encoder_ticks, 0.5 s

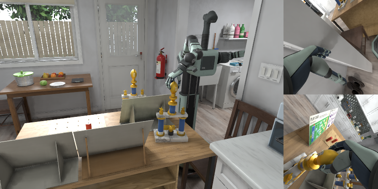R joints 133 15 -14 65 51 -42 30, 522 -537 1155, -2 0 -100, -7 -100 0, 44, tips 13 9 105, 20 65 105, 5 65 105, -8 34 49. L joints 98 132 100 136 72 -27 -117, 218 402 1047, 0 1 -100, -77 64 0, 81, tips 13 10 103, 18 -89 104, 3 -90 105, -11 -90 102. Torso joints 811. Base. Camera 1507 -1069 1507, -89 29 -34, 31 95 1
3557,2221,1888,2786,2625,1572,2392,44,13,9,105,20,65,105,5,65,105,-8,34,49,3164,3552,3187,3594,2871,1736,713,81,13,10,103,18,-89,104,3,-90,105,-11,-90,102,811,0,0,2048

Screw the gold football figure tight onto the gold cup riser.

3343,2163,1675,2497,2669,1187,2529,29,15,36,99,18,52,103,5,53,101,-8,35,48,3165,3556,3185,3593,2871,1735,709,81,13,10,103,18,-89,104,3,-89,105,-11,-90,102,812,0,0,2048
